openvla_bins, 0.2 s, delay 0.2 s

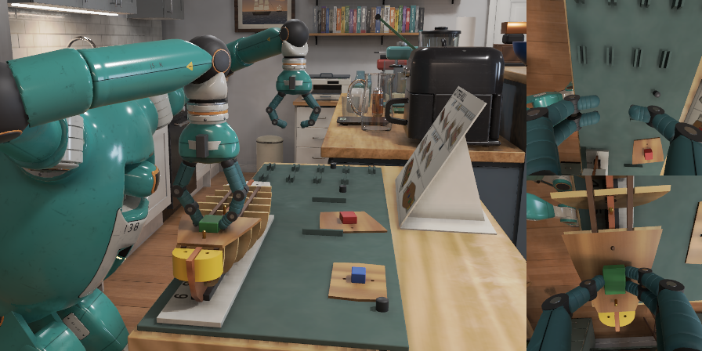R -79 63 881, 1 97 23, 99 3 -16, 25, tips 0 -21 145, 12 21 147, -12 21 146. L 78 -122 1482, 0 98 22, 99 3 -16, 35, tips 0 27 129, 12 -26 131, -12 -25 131. Base. Camera 384, 0 -97 -23

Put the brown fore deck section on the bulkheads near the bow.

128 128 128 128 128 128 67 128 126 128 128 131 128 128 131 128 128 128 128 128 128 128 71 128 128 128 128 128 128 128 128 128 128 128 128
